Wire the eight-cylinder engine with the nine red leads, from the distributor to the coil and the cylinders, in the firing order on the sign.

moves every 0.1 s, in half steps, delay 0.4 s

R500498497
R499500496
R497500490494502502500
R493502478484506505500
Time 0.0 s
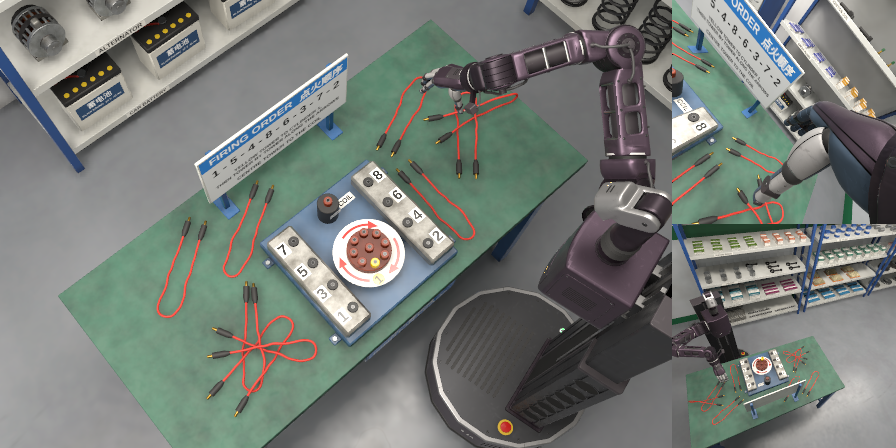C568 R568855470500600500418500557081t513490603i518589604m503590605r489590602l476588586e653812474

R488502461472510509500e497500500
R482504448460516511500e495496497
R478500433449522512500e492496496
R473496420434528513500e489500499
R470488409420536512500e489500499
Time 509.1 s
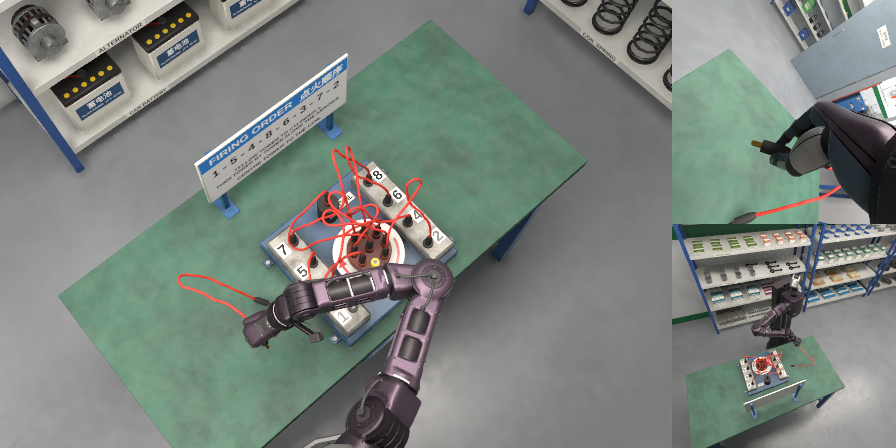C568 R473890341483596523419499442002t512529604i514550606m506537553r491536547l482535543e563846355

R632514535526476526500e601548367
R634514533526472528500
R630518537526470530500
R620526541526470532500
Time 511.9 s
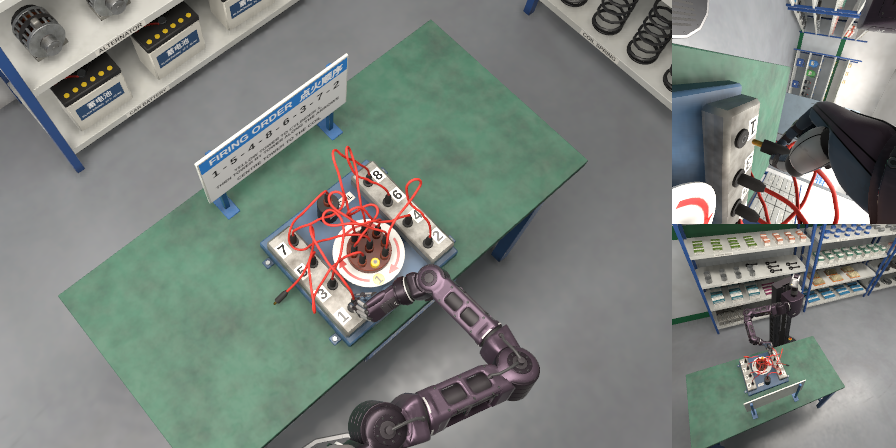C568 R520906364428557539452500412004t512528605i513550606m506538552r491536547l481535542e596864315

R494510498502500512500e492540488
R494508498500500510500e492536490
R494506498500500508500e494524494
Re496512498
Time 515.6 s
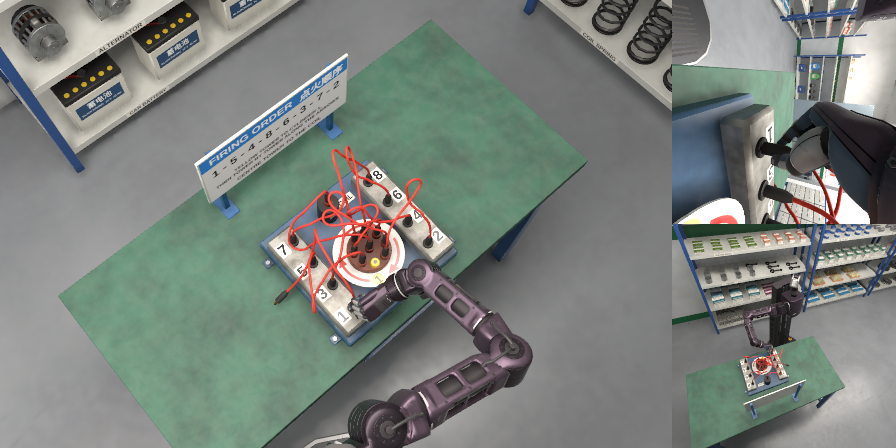C568 R519913364436571531453496412003t511529604i513550606m506538552r491536547l481535542e594863321

Rt502500499i500500499m499499507r501497505l501497504
Rt501495500i499505500r500499504l501498506
Ri499505500r500499503
Rt501497500i499505500m500500502
Ri500502500m500500502r500500502
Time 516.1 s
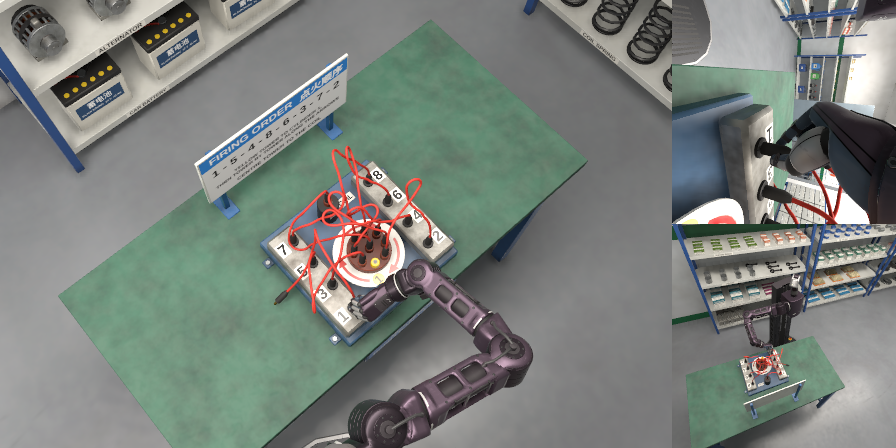C568 R519913364436571531453496412005t512527605i513551605m506538555r492535550l482533544e594862321

Rr500500502l500500501
R506490494t500501500i500499500m500500502
R522470486500502498500r500500502
R536446476498504498500
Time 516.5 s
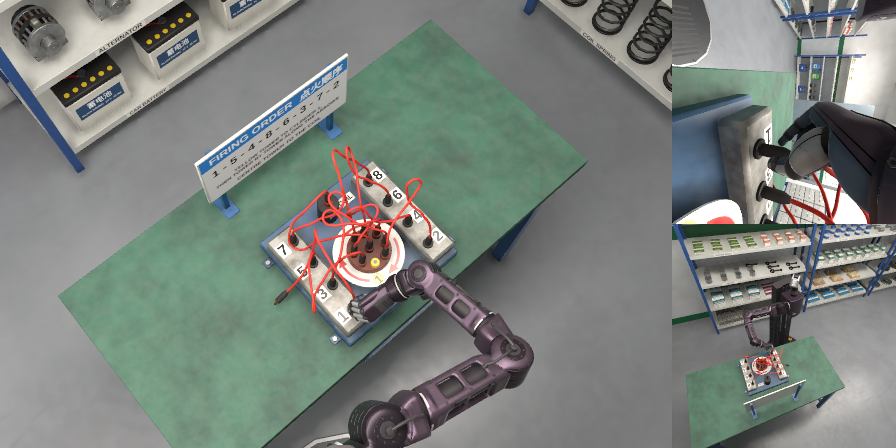C568 R519912364436571531453496412011t513523605i513556605m505537560r492534553l482533549e594862321

R544426470496508498500
R528406474494512498500t500496500i500503500
R498386484492518494500
R462374496490524492500i500503500
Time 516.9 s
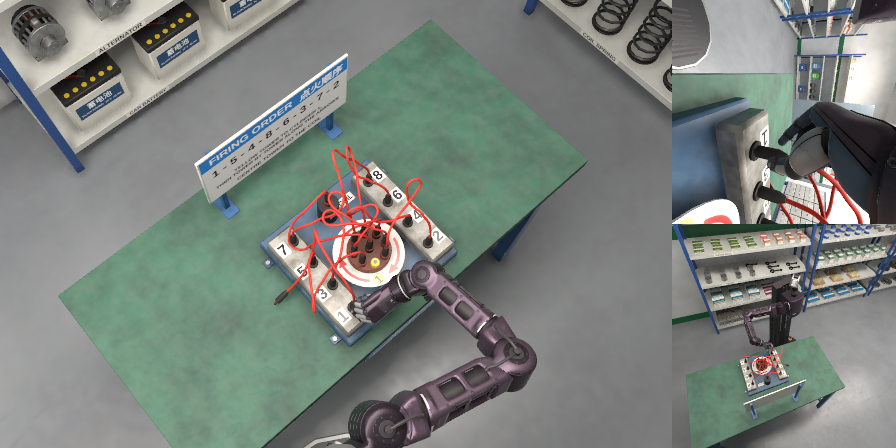C568 R523907362438571532451496413010t513524605i513555605m505537562r492534555l482533550e597861317

R436370506488528492500
R422372510486530494500
R416374512484534496500
R410380512480540496500
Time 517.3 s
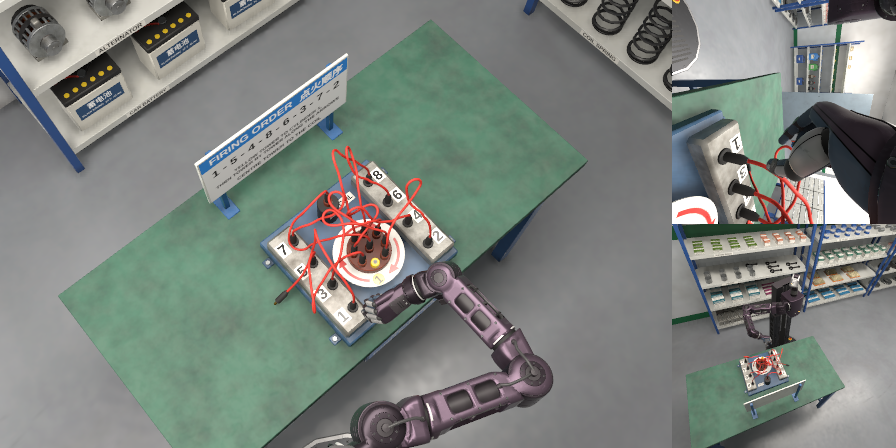C568 R525887358444575535442494419014t513520605i513558605m505537562r492534555l482533550e600853311

R406390515476548494500
R404410515472554496500
R408434515470558500500
R414456514468558504500
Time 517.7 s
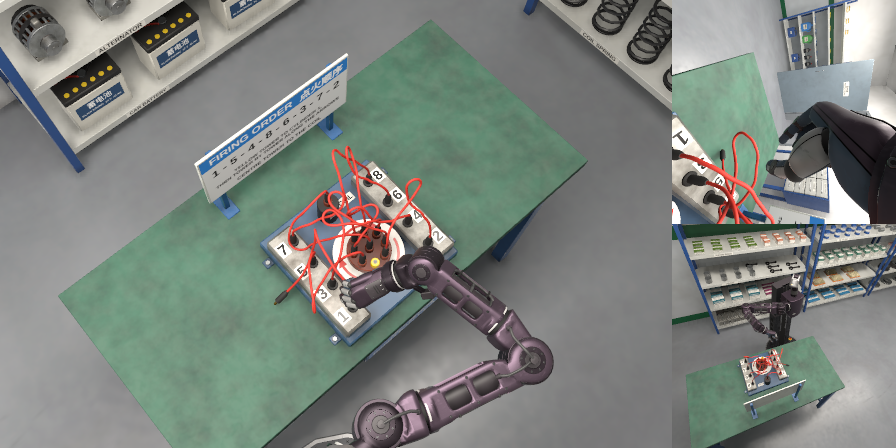C568 R511864361456581538425490434015t513520605i513558605m505537562r492534555l482533550e596842321

R422474512468558508500
R426492512470558510500
R430510512472558512500
R436540512472556514500
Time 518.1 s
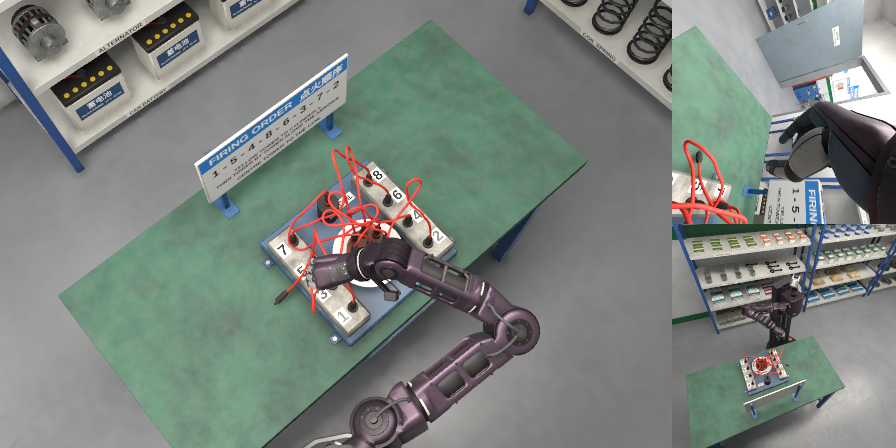C568 R496851363472589535407483468015t513520605i513558605m505537562r492534555l482533550e587832333

R446576512474554516500
R460610508480546516500
R478634504486534514500
R490644500490524510500
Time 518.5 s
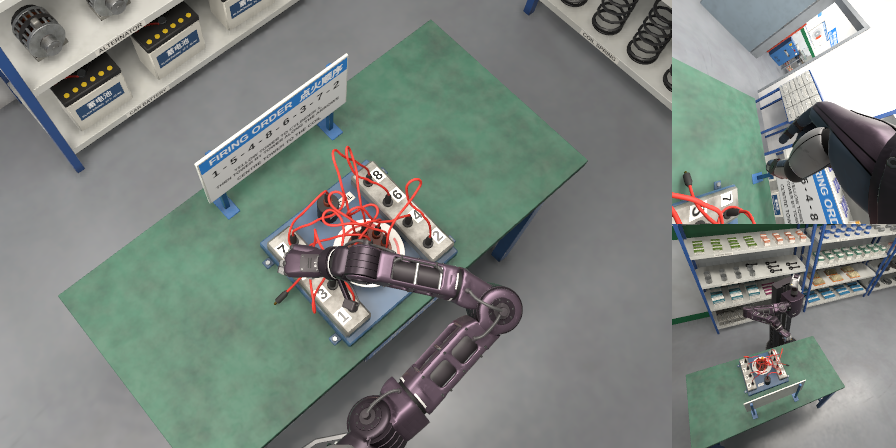C568 R483852366478594526404475508015t513520605i513558605m505537562r492534555l482533550e579828341

R498648498492518508500
R498646500494518508500
R498648500494518508500
R498638504496518508500
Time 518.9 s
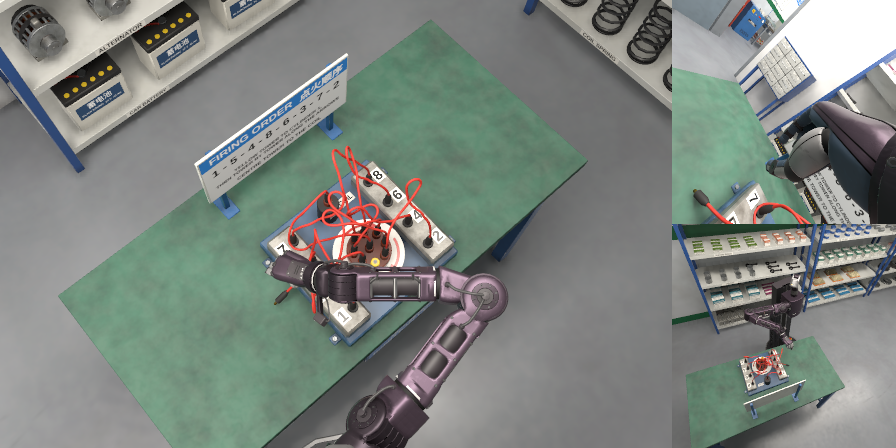C568 R478876367475594522412469535015t513520605i513558605m505537562r492534555l482533550e576832345

R498626508496516506500
R498604514498514506500
R498582516498510504500
R498554514498508504500
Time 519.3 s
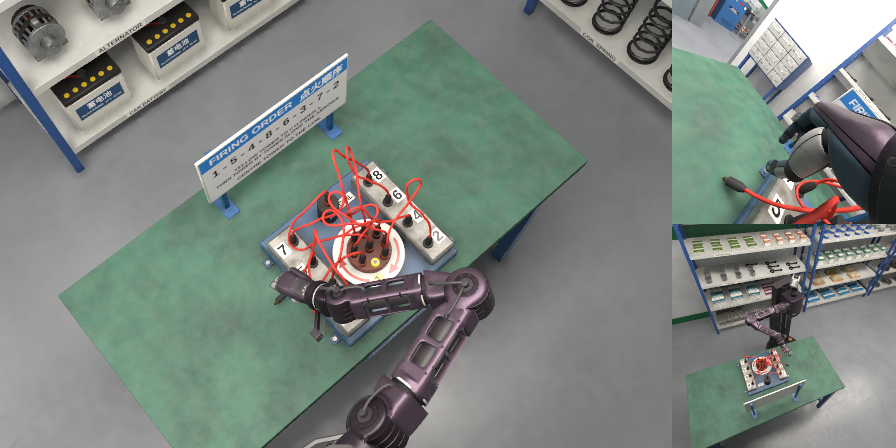C568 R478903368473594520418466546015t513520605i513558605m505537562r492534555l482533550e571842350

R498526508
hold
R500500500
hold
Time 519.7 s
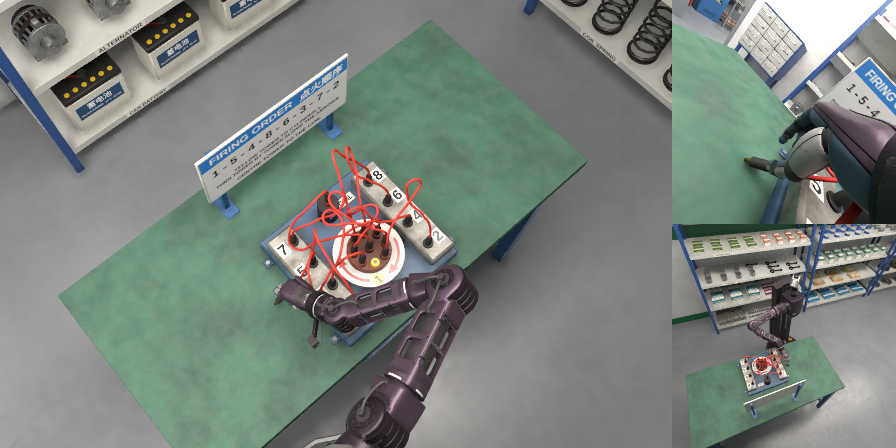C568 R478920370471594521423465553015t513520605i513558605m505537562r492534555l482533550e565850354

R498502500
R494514500500498500500
R488528502
R488536506
R490536512t500502500i500499500
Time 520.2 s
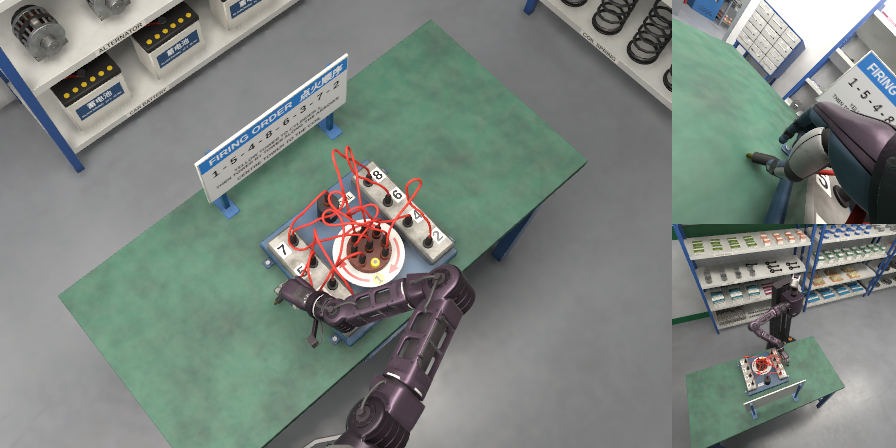C568 R478921371471593521423465553015t513520605i513558605m505537562r492534555l482533550e564851354

R498528516t500507499i500494499m500499500r500500499
R502520516t500502500i500499500r500499500
Rt500506499i500494499r500500499
R500502504t500499500i500501500r500500501
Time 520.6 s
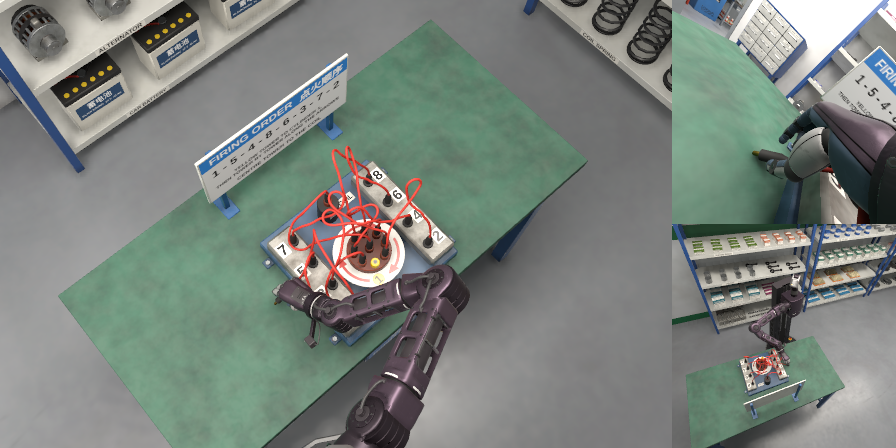C568 R476927372471594520423465553015t513520605i513558605m505537562r492534555l482533550e561855355

R500500502500500500500
Rt500502501i500497501
Ri500497500
Rt500504500i500495500
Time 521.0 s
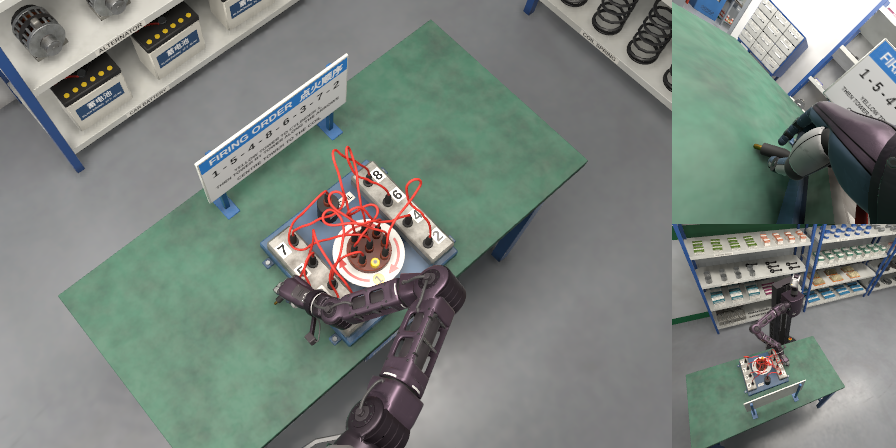C568 R476930374471593521423465553007t513525604i513554605m505536562r492534555l482533550e561856355

Rt500506500i501494500
Rt500506500i500499500
Rt500503500
Rt500507498i501491498r500500499
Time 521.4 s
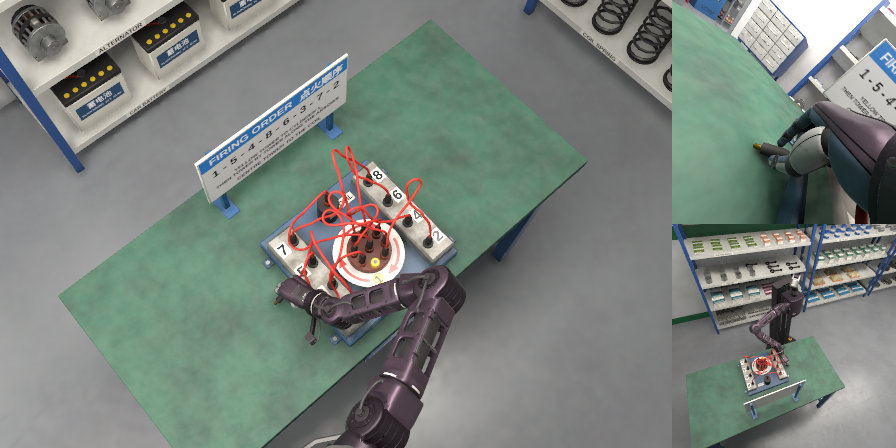C568 R476930374471593521423465553005t513527605i513552605m505536562r492534556l482533550e561856355

Rt501512495i502484495m500500498r500500497l500501498
Rt501516493i503480493m500500497
Rt501516494
Rm500500497r500500498l500500498
